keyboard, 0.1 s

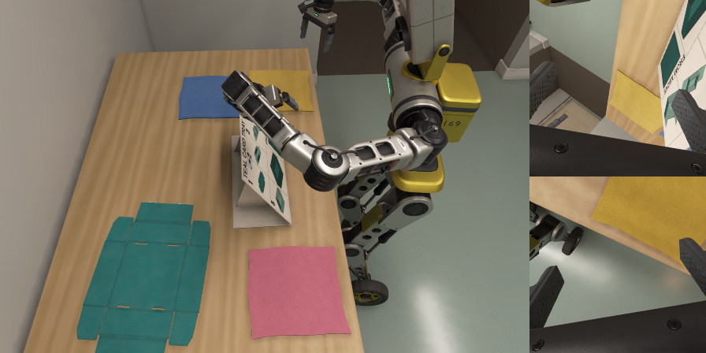R 184 847 1293, -13 99 -11, -64 0 77, 110. L 32 778 833, 47 78 40, -87 50 5, 110. Base. Camera 1128, 0 79 61, 100 0 0

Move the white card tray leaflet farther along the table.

B 14 0 2.5
